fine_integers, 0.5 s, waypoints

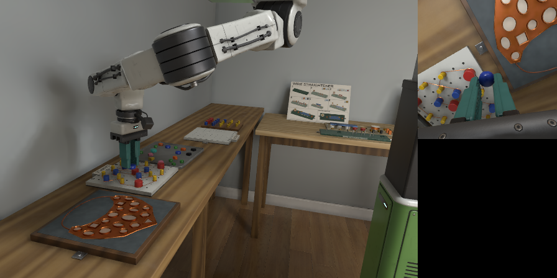R 698 114 109, 0 0 -100, 33 94 0, 22. Base. Camera 279 904 431, 22 -94 -27, -97 -25 5
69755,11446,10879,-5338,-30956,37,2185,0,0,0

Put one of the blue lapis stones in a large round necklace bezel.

68377,26818,12504,-2071,-31376,-13,47,0,3,3
